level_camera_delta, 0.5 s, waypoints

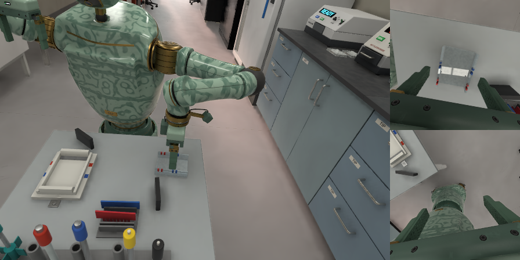R -484 282 738, 0 100 0, -98 0 22, 110. L 0 496 532, 0 100 -1, -2 -1 -100, 97. Base. Camera 559, 8 60 80, 99 -13 0

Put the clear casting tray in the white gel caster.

R500500500 L497536497
